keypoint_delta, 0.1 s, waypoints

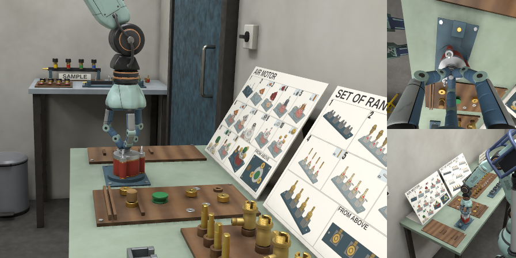R -153 284 1078, 1 100 0, 99 0 -10, 3, tips 0 -11 144, 8 5 142, -8 4 142. Base. Camera 364, 1 22 98, 100 -4 0

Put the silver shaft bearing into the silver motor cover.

R501517501486501499509501497t500521488i477486484m523487484 B500500500
